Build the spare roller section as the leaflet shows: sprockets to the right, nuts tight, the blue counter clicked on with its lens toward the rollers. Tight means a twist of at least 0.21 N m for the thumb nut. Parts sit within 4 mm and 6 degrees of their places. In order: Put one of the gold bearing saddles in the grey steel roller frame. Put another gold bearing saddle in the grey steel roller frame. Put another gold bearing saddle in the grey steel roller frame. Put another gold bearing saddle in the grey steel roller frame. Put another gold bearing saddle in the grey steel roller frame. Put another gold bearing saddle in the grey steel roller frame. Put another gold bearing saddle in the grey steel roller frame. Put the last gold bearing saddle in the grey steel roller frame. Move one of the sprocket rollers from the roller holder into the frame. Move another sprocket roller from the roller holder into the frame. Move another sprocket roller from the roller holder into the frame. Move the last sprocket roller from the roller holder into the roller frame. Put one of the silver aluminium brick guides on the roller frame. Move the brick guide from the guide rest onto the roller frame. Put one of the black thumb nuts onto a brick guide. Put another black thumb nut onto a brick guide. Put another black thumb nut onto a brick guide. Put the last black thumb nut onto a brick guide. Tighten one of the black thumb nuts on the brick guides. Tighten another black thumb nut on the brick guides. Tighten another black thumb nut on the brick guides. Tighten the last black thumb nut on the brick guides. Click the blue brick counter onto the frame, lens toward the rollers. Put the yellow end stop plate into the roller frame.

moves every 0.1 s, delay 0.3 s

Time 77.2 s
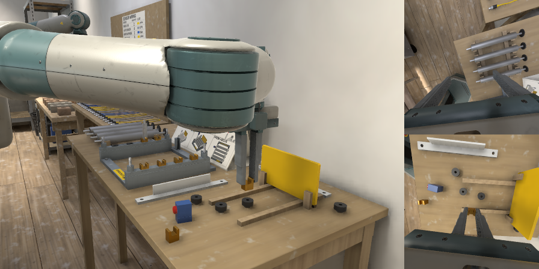C514 R522570428501600500589499545023e503506347 L375533590500600500591500541128e293486580

R453497556e515507561
R453497556500499500500e513507565
R452497555e510506568
R452497555e507505570
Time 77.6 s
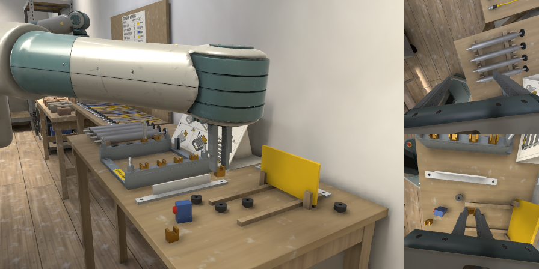C514 R507569447500600500588500547023e509508364 L375533590500600500591500541128e293486580

R452497555501499500500e504502569
R452496556e500504571
R453496556501498500500e496503572
R453496555e492502573
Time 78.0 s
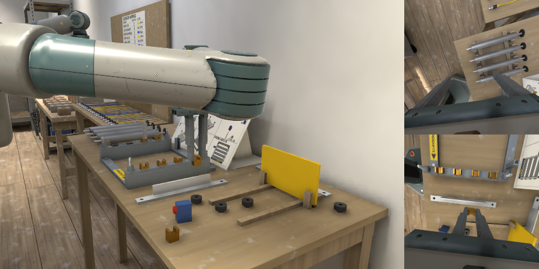C514 R492569465500600500588500547023e512510386 L375533590500600500591500541128e293486580

R453497555
R452497555501499501500
R453496555
R453496555501499500500
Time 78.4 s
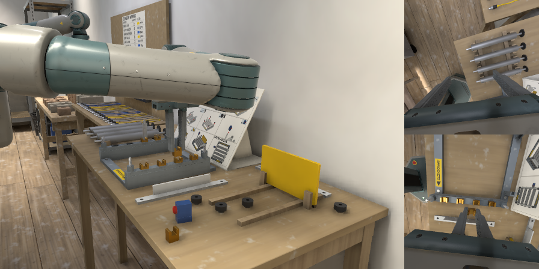C514 R476568484501600500587500549023e510510409 L375533590500600500591500541128e293486580

R453496555501499500500
R453497555
R453497555501498500500
R453497555
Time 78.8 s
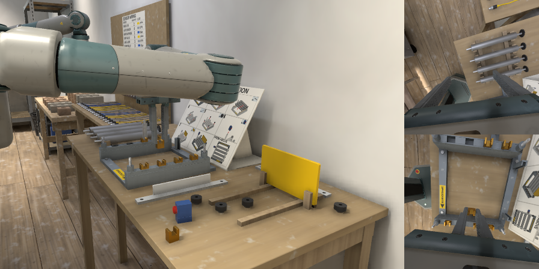C514 R463567500500600500587500550023e506511427 L375533590500600500591500541128e293486580

R453497555
R453498554501499500500
R456502551501499500500
R467512538
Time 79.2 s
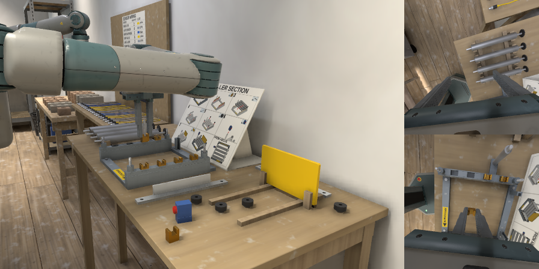C514 R446566520500600500586500551023e492510453 L375533590500600500591500541128e293486580

R480521523
R492520509
hold
hold
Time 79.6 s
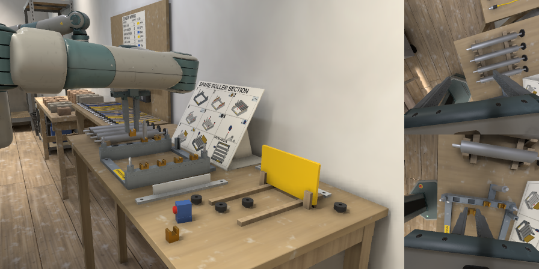C514 R433568536500600499586500552023e480510467 L375533590500600500591500541128e293486580

hold
hold
hold
hold
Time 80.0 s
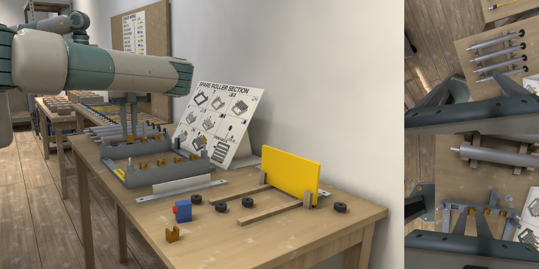C514 R432572538500600500585500552023e479512467 L375533590500600500591500541128e293486580

hold
hold
hold
R501499498
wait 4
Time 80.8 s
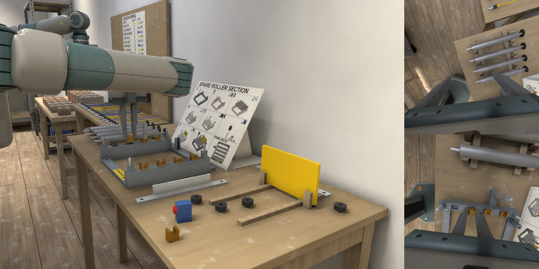C514 R432573538500600500585500552023e479512467 L375533590500600500591500541128e293486580

R499500497500499500500
R499503497
R499507497
R500510498
R500512498
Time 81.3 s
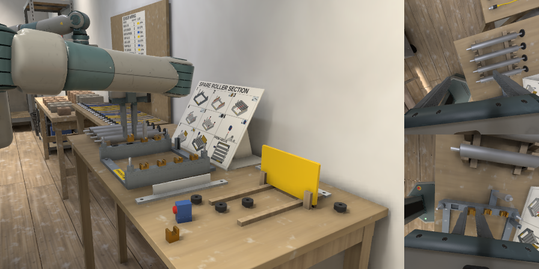C514 R432573537500600500585500553023e479512467 L375533590500600500591500541128e293486580

R500513498
R501511498
hold
R501502498
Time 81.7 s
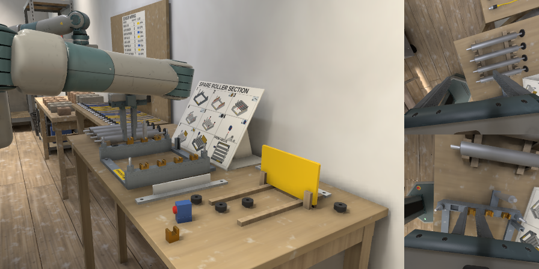C514 R432576537500600500585500553023e479514466 L375533590500600500591500541128e293486580

hold
hold
R501502498499500499510
hold
hold
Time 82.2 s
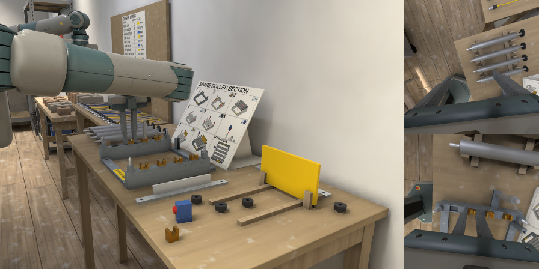C514 R432578537500600501585500553023e479515466 L375533590500600500591500541128e293486580

hold
R499498498
hold
hold
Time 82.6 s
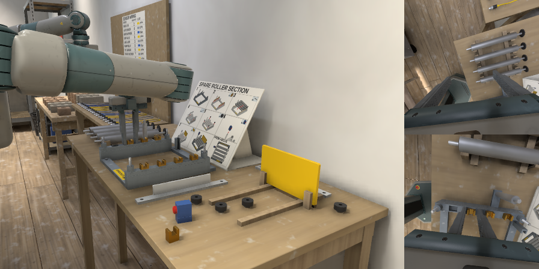C514 R432579537500600499585500553033e479516466 L375533590500600500591500541128e293486580

hold
R500486498500502501500
R501472495500505501500
R507461484500511501500
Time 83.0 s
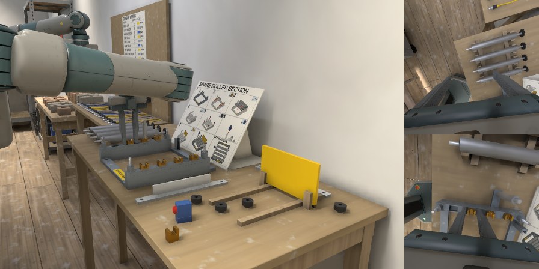C514 R432579537501600500585500553033e479516466 L375533590500600500591500541128e293486580

R514461470500517501500
R521473454499520501500
R526487442499521501500
R529497436498520502500
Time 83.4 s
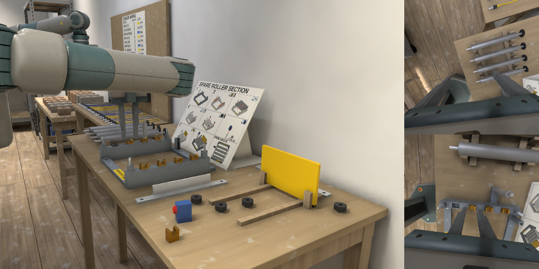C514 R433569534499600500590501544033e482511464 L375533590500600500591500541128e293486580

R531501433498520502500
R531502432498520502500
R530503432497520501500
R530504432497520501500
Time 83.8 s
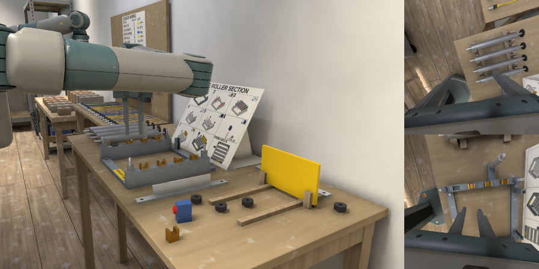C514 R442566515498600499597502522033e495511448 L375533590500600500591500541128e293486580

R530504432497520501500
R531503432497520501500
R530503432497520501500
R531503433497520501500
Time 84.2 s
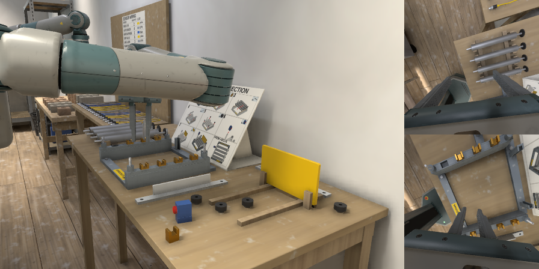C514 R452567493496600498600504500033e505513427 L375533590500600500591500541128e293486580

R530503433497520501500
R530503433497520501500
R530503432497520501500
R530503433497520501500
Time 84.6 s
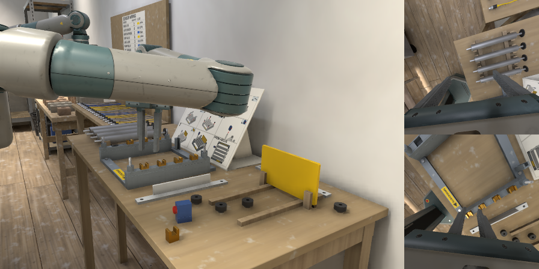C514 R462568472495600497597505477033e511514403 L375533590500600500591500541128e293486580

R530503433497520501500
R530503433497519501500e488490417
R530503433497519500500
R528502432497520500500
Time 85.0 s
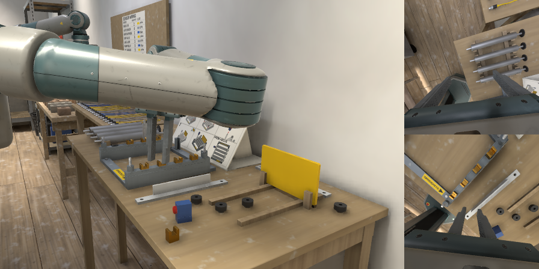C514 R472569450492600496590505456033e511514376 L375533590500600500591500541128e293487580

R524503431497520500500
R518502430496520500500
R512503429496520500500
R505504429496520500500
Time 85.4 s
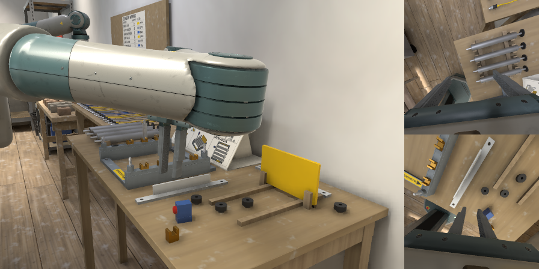C514 R481570429491599495578504437033e504509349 L375533590500600500591500541128e293486580

R501506433497519500500
R499512449497516500500
R499518467498512500500
R499519484498508500500
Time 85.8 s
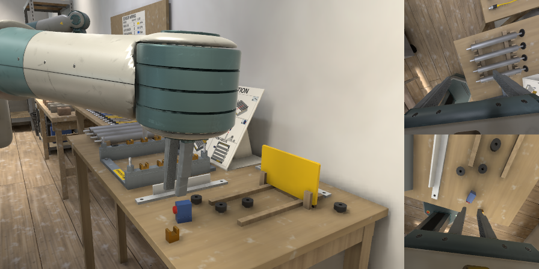C514 R484572406489599494561502421033e491504325 L375533590500600500591500541128e293486580

R500515494
R499510498
R499506500
hold
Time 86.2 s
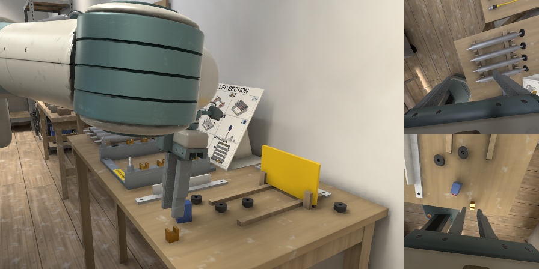C514 R484578398488599493552500415033e485502318 L375533590500600500591500541128e293486581

hold
hold
hold
hold
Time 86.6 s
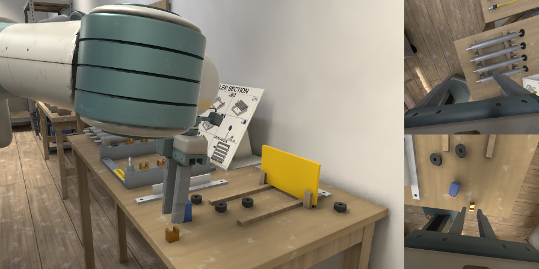C514 R484579398488599493552500414033e486502319 L375533590500600500591500541128e293486581

hold
R499500500
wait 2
R499508499500498500500
R499516498500497500500
R499520498
R499518499
R499513499
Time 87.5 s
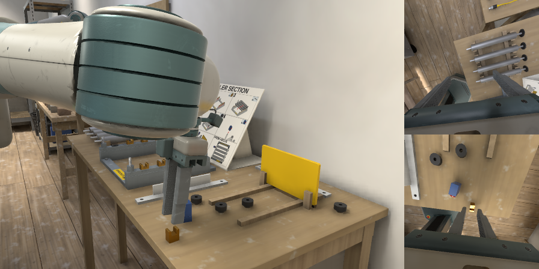C514 R484582398488599492553500415033e486503319 L375533590500600500591500541128e293486581

R499509499
R500506500
hold
hold
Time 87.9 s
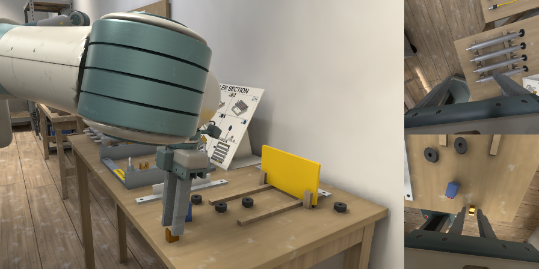C514 R484587398488599492554500416033e486504320 L375533590500600500591500541128e293486581

hold
R499500499500500500473
hold
hold
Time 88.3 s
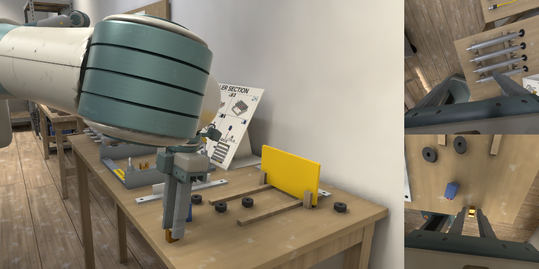C514 R484588398488599492554500416033e486504320 L375533590500600500591500541128e293486581

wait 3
R499486500
R499471503
R498455514
R497450528
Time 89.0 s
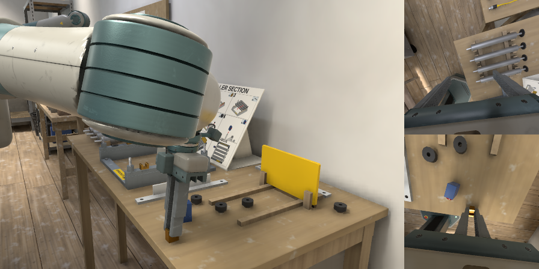C514 R484587398488599492554500416015e486504320 L375533590500600500591500541128e293486580

R495458546e534507546
R493471560500500500500
R489484568
R484490570
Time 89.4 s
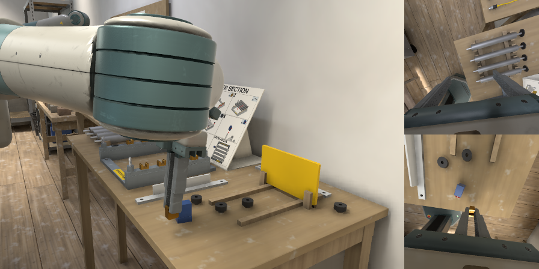C514 R483573405488599492554500416015e491504325 L375532589500600500591500541128e293486581

R477493569
R470493567
R465494565e523510586
R463494564e518506585
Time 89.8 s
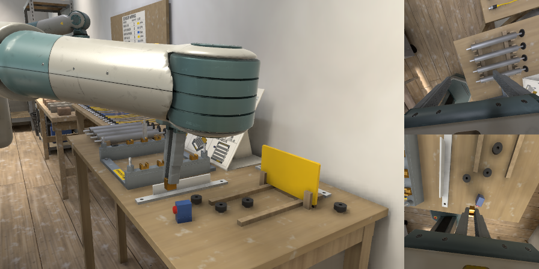C514 R480569425488599492554499416015e502508343 L375533590500600500591500541128e293486581

R462494563
R462494563
R461494562
R461494562
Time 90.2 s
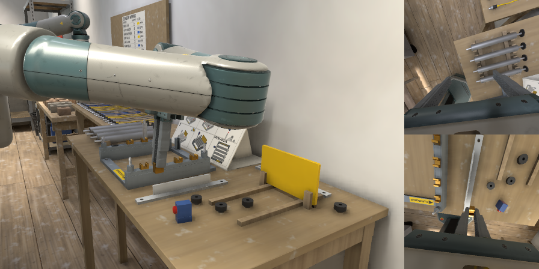C514 R468567449489599492554499416015e511512378 L375533590500600500591500541128e293486580

R461494562
R462493562501501500500
R462493562
R462493562
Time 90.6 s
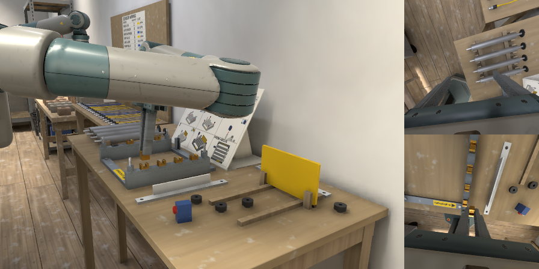C514 R458566467489599491554499416015e511513399 L375533590500600500591500541128e293486580

R462494562
R462494562
R462494562
R462494562
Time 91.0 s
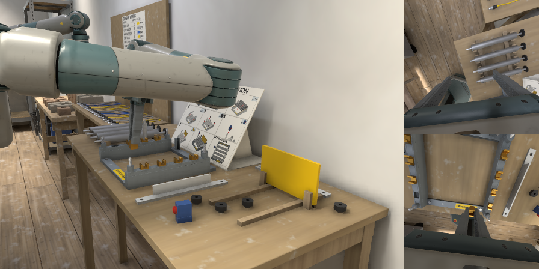C514 R445564488489599492553499415015e506513425 L375533590500600500591500541128e293486580

R462494562
R463496561
R465505558
R469516551
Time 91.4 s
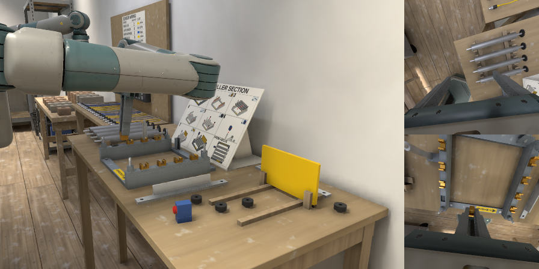C514 R432562511489599491553499415015e492510452 L375533590500600500591500541128e293486580

R478527536
R488532520
R496525507
hold
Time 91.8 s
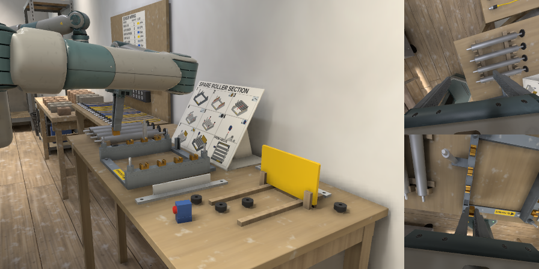C514 R421566528489599491553499415015e480511467 L375533590500600500591500541128e293486580

hold
hold
hold
hold
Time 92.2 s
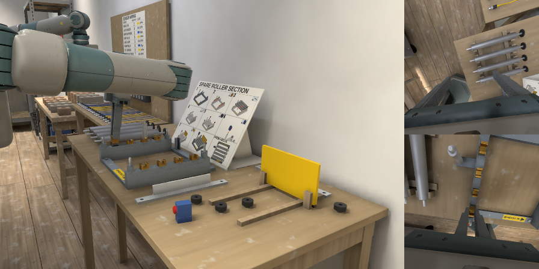C514 R420572530489599492553500415015e478515468 L375533590500600500591500541128e293486580

hold
R501499497
hold
hold
hold
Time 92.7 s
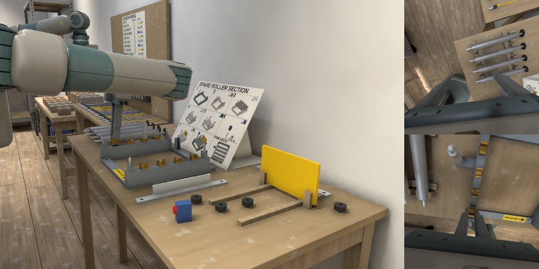C514 R420572531489599492553500415015e478515467 L375533590500600500591500541128e293486580

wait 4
R500501498501501501500
R499503498
R500507498
R499509498
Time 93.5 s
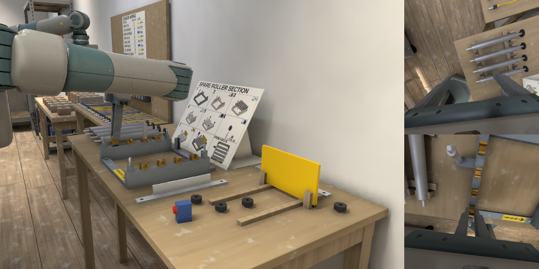C514 R420572530489599492553500415015e478515467 L375533590500600500591500541128e293486580

R500511498
R500512498
R500510498
hold
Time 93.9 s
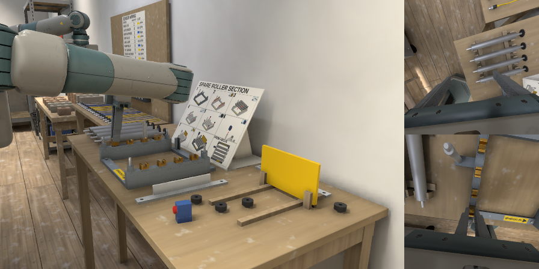C514 R420575530488599493552501415015e479517466 L375533590500600500591500541128e293486580

hold
R500500499
hold
hold
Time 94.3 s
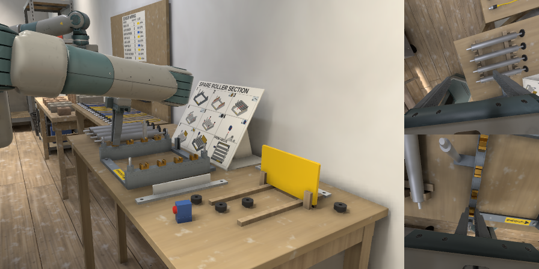C514 R420578530488599493552501415015e479518466 L375533590500600500591500541128e293486580

R500500499500500500510
hold
hold
hold
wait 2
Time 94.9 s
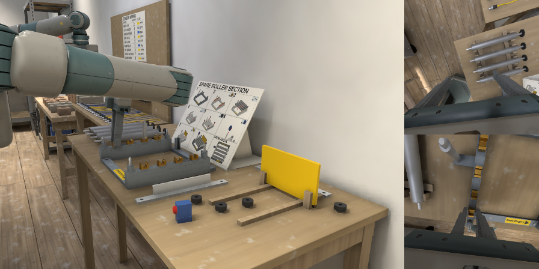C514 R420578530488599493552500415025e479518466 L375533590500600500591500541128e293486580

R500485498 L505502498500495500460
R503471496 L511507498500490500460
R512459486501500499500 L518512497500483500460
R524457473501500498500 L523515496500479500460
R536465460 L526516496500477500466
R543476451501500498500 L528517496500476500500
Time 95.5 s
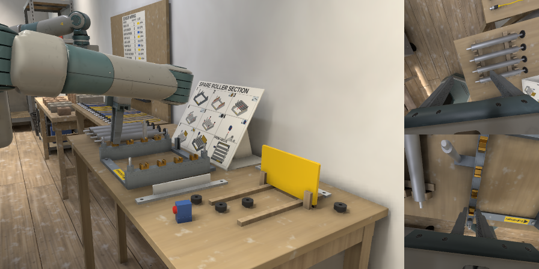C514 R420573530488599493552501415025e480514466 L377534590500600500588500547087e295486581

R547485446 L528517496500475500500e526501506
R549489445 L528518496500475500500e524499505
R549490444500500499500 L527518496501475500500e525501505
R549491444500500498500e535492437 L527518496501475499500e527504505
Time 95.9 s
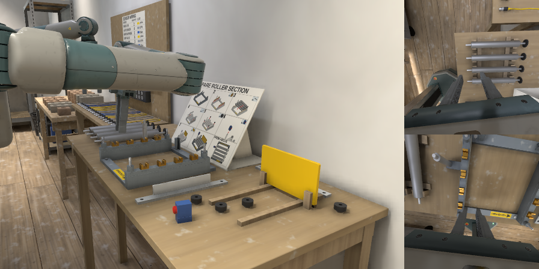C514 R432563518490599495552501415025e492509453 L385540589500600500574500568052e303487583

R549490444e531478434 L527518496501475499500e526504504
R549490444500500498500e528477433 L527518497500475499500
R549490444500500498500e524482431 L527518497500475500500
R549491444 L527518496500475500500
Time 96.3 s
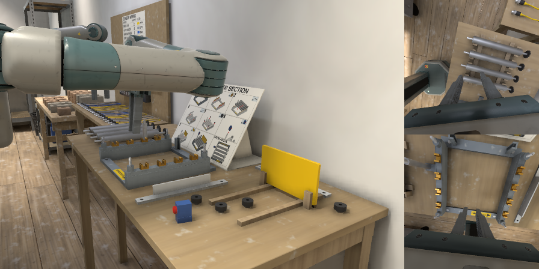C514 R447559500491600496552501415025e504506432 L394546588499600500552500586052e311488585

R549491444500500498500 L528518496501475500500
R550490444501500498500 L528517496501475499500
R549490444 L527517496501475499500
R549490444501500498500 L527517496500475499500
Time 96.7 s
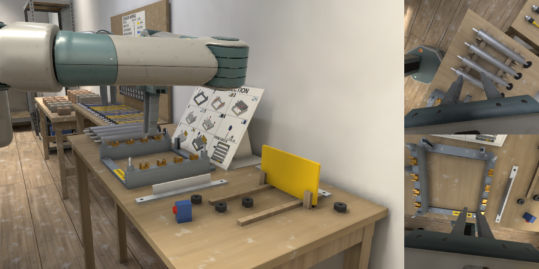C514 R463557482493600497552501415025e511502409 L403552587499600500525501597052e319489586

R549490445 L527518497500475499500
R548490445500500498500 L527519497500475500500
R548490445500500498500 L527519497500475500500
R548490445e489495435 L526518497500475500500
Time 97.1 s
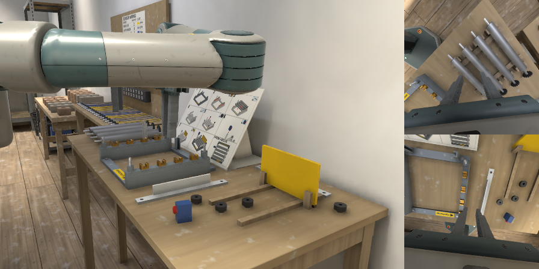C514 R480554464495600498552501415025e513501384 L412558586500600500497500600052e328491586

R549490445500500498500e486495438 L522520497501475500500
R549490445501500498500e483495441 L517521498501476499500
R548490445e482498446 L511520499501480499500
R546491447501500498500e481498451 L505518499500485499500
